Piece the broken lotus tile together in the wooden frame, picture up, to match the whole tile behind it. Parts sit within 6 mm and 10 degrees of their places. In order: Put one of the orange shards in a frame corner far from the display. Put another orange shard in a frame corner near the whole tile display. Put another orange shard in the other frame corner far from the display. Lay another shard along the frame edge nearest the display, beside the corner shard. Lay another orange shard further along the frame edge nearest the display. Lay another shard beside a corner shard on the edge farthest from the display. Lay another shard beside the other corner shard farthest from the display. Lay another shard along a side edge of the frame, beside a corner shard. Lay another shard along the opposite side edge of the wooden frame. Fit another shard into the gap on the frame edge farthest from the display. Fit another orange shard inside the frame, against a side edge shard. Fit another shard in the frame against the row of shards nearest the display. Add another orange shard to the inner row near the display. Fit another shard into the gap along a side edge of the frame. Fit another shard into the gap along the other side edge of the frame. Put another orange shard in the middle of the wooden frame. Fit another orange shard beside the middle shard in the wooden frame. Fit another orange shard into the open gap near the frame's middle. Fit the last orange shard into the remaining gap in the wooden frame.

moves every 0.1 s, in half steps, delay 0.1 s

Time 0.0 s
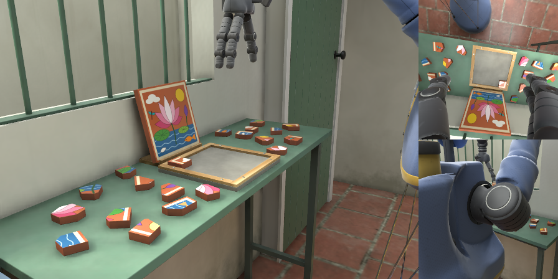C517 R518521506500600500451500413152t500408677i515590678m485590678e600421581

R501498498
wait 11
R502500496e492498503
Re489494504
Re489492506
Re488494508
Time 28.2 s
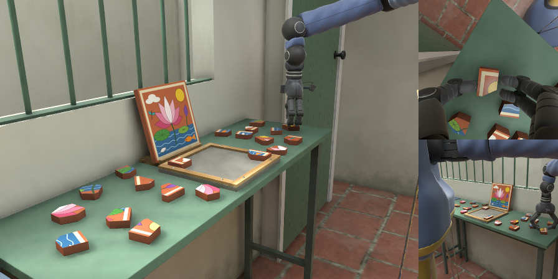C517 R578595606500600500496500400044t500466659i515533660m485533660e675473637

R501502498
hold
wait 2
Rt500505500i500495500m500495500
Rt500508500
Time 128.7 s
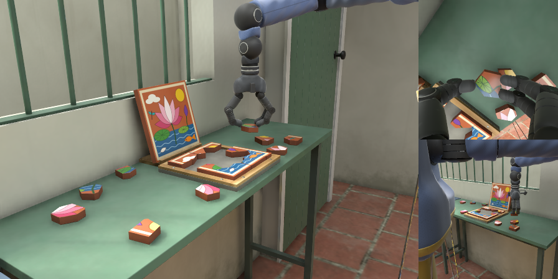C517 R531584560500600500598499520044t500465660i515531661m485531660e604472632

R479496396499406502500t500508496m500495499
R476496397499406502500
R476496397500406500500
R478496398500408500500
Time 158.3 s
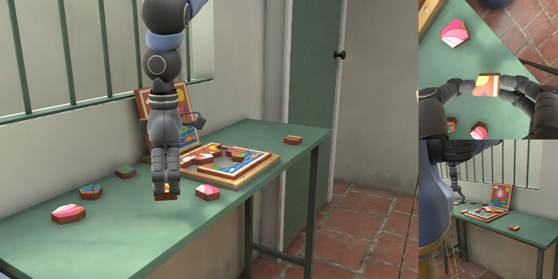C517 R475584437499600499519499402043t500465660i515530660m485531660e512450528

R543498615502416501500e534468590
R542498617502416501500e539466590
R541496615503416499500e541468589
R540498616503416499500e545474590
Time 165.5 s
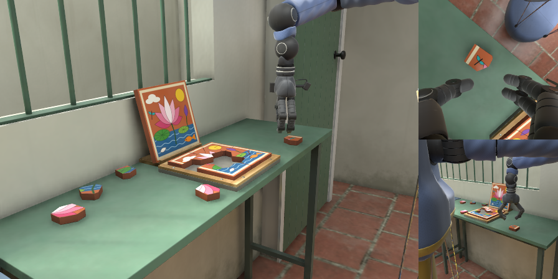C517 R561585556499600500490500401056t500460664i515539666m485539666e625473637

R543516517499560497500
R527514512501540498500
R515508505500522500500
R508502501500510500500
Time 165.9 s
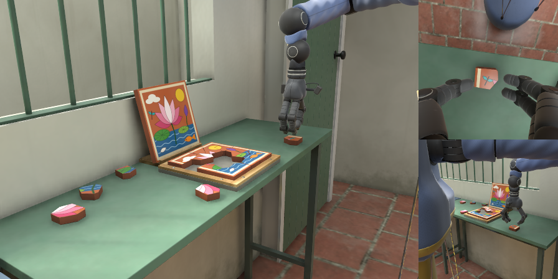C517 R570588561500600500448500415056t500460664i515539666m485539666e637475639

hold
hold
hold
hold
R503512499500498500500
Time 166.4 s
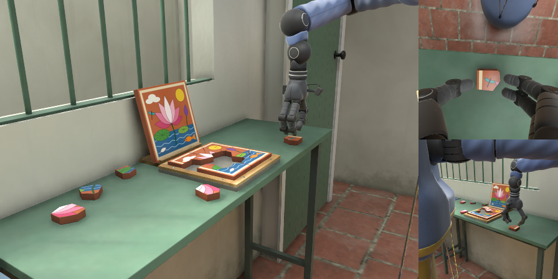C517 R571588561500600500444500417056t500460664i515539666m485539666e639476639

R504528500
R503532499
R501524498
R502514496
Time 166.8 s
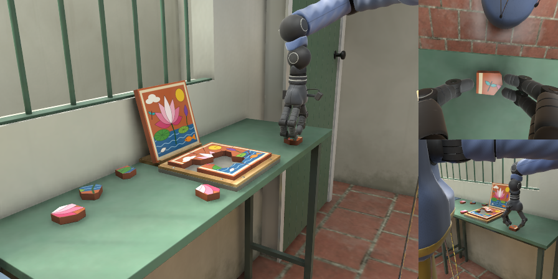C517 R571593561500600500445500417056t500460664i515539666m485539666e637476639

hold
hold
hold
hold
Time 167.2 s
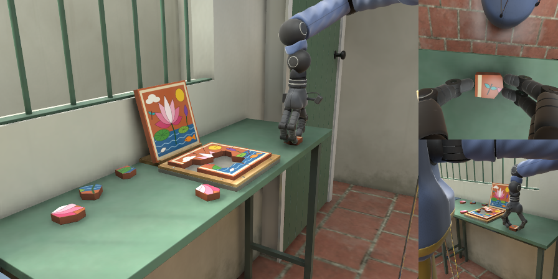C517 R571595561500600500445500417056t500460664i515539666m485539666e636476639

Rt500505494i500495494m500495494
hold
Ri500495495m500495495
Rt500501499i500496499m500496499
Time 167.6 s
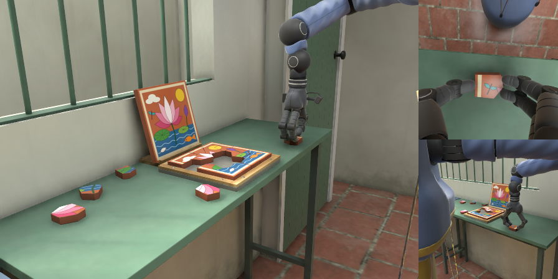C517 R571595561500600500445500417047t500465659i515534661m485534661e636476639

R503498499i500496500
Rt500501500i500497500m500497500
Rt500500503i500498499m500498499
Rt500504502i500496498m500496498
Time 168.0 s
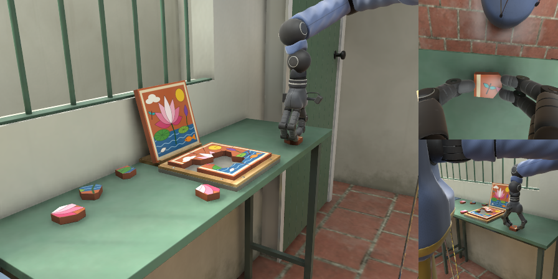C517 R571595561500600500445500417046t500464659i515532661m485532661e637476639

Rt500507500i500494497m500494497
hold
Rt500509496i500493498m500493498
hold
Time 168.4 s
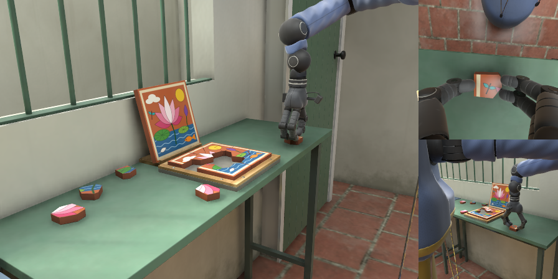C517 R571595561500600500445500417046t500464661i515532660m485532660e637476639

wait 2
R502496496
hold
R501496498
hold
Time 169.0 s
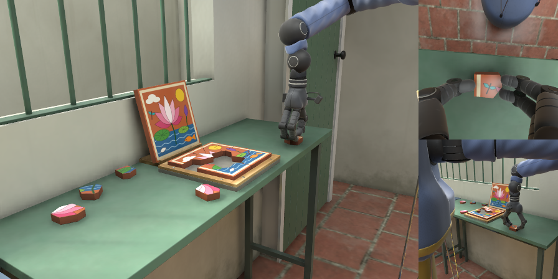C517 R571595561500600500445500417046t500464660i515532660m485532660e636476639

R503494499
hold
R501490498
R501488498
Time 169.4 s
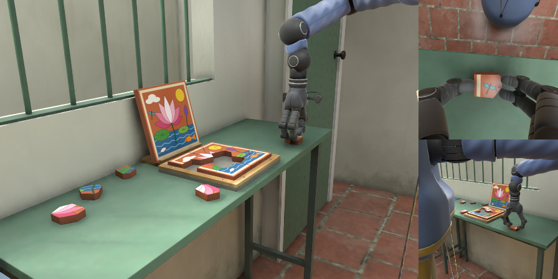C517 R571595561500600500445500417046t500464661i515532660m485532661e637476639

R496478494502492501500
R485468485502480501500
R467458470500464500500
R450456456501446498500
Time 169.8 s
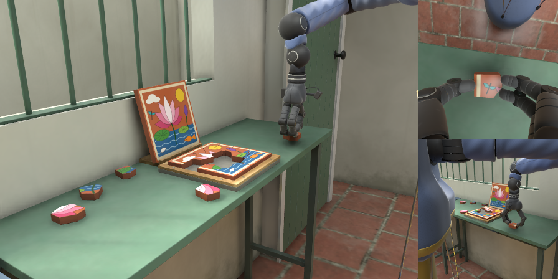C517 R569590560499600500453500412046t500464661i515532660m485532661e635475639

R431464443503428499500
R416476432502412501500
R410486427500404500500e367474460
R410492427500402500500e369472455
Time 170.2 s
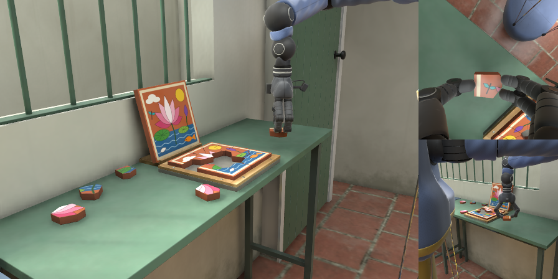C517 R553584548500600500507500400046t500464661i515532660m485532661e612471634

R407494423500400500500e372474449
R409496424501400503500e384482446
R409496424499400502500e392482443
R410496427499402502500
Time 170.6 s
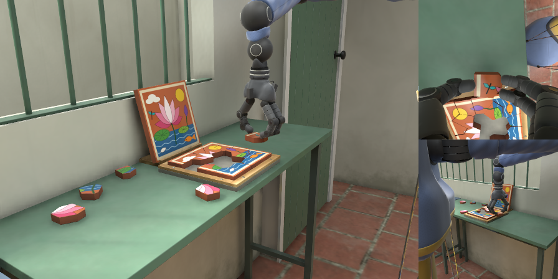C517 R533584532500600500572500430046t500464661i515532660m485532661e583465623

R408496426501402503500
R411496425501402503500t500509495i500494498m500494498e409488433
R407496423499400502500e411484425
R408494426499400502500e422484430
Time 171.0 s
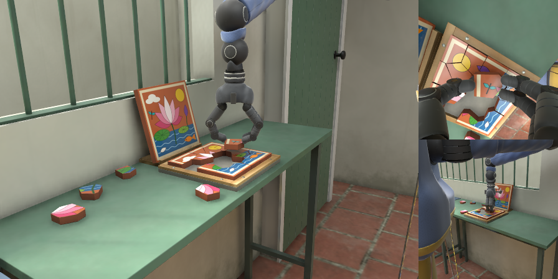C517 R513584517501600500600500495046t500464660i515532661m485532661e561462608

R410494427499402502500e425486427
R417496430501408503500e432488428
R425498438501418503500e442490434
R438500448499430502500e455492445
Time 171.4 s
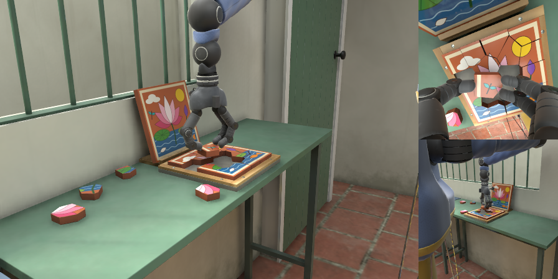C517 R495584502501600500580499560046t500464660i515533661m485533661e544458591

R455502463499450502500
R473504477498470504500
R490502489499486502500
R500498496499494502500
